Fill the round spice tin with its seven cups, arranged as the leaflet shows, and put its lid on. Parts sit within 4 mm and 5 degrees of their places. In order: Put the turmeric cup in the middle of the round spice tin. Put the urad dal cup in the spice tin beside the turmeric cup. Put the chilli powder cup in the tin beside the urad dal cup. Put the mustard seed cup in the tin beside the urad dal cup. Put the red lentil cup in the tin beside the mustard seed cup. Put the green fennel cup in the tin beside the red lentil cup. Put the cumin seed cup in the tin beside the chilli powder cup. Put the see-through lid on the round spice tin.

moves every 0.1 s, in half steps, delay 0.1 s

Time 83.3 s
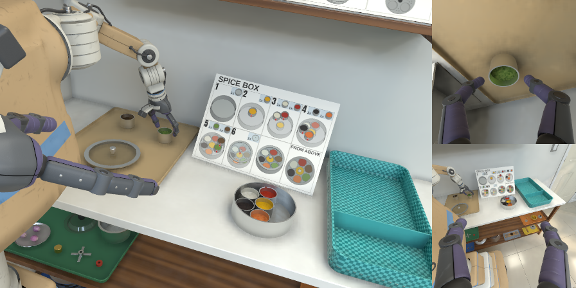C530 R472550329544547576584508446126t500426646i500574647e435544230 L471651534520594527421500561070t500543646i500457647e416556492

L498502500
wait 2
Lt500488500i500512500
hold
Lt500488500i500512500
Lt500497499i500504499
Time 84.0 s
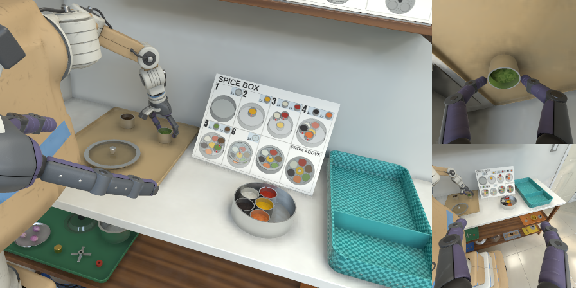C530 R472550329544547576584508446126t500426646i500574647e435544230 L471653535520594527421500561051t500533646i500466647e417558492

Lt500495498i500509498
Lt500491498i500514497
hold
Lt500490498i500513497
L498486500i500513497
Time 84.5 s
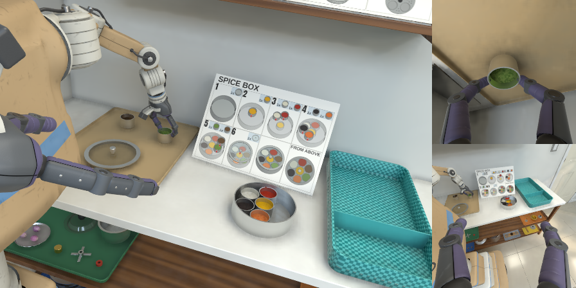C530 R472550329544547576584508446126t500426646i500574647e435544230 L471653535520594527421500561046t500532646i500469646e417558492

L498470500
L496454498500502500500
L498444496500504500500
L507440480500512500500
L521444453500524500500
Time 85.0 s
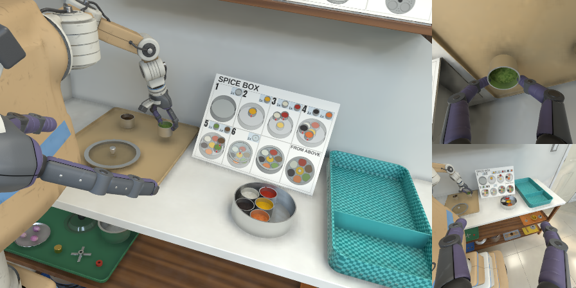C530 R472550329544547576584508446126t500426646i500574647e435544230 L471645535520594527421500562046t500531646i500469646e415553492

L534458430500534500500
L543478412500538500500
L548494405498540500500e508502504
L548498403498540500500e516508505
L548498407498538500500
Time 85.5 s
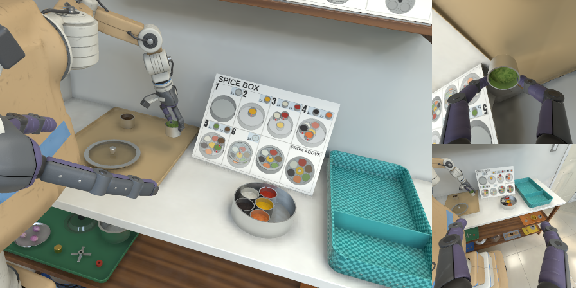C530 R472550329544547576584508446126t500426646i500574647e435544230 L481637516527594520442499582046t500531646i500469646e414549492

L552496405498540498500
L552496407498540498500
L554496409500538500500
L558498409500538500500e568506508
L562498412498538500500e572510506
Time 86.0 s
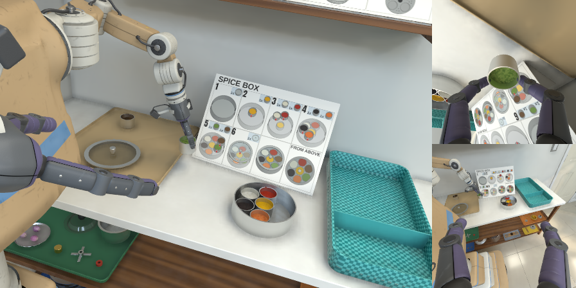C530 R472550329544547576584508446126t500426646i500574647e435544230 L495637492532594509474499597046t500531646i500469646e424549494

L565496416498538500500
L569496418500540500500
L571496422500540500500
L575496422500538498500
L579496427500538498500
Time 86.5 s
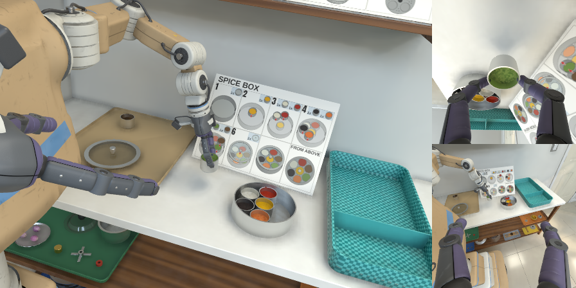C530 R472550329544547576584508446126t500426646i500574647e435544230 L514637470533594497510500600046t500531646i500469646e446550494

L580496429498540500500
L582496433498538500500
L584496433500538498500
L584496435500538498500
L584496435500538500500e592496435
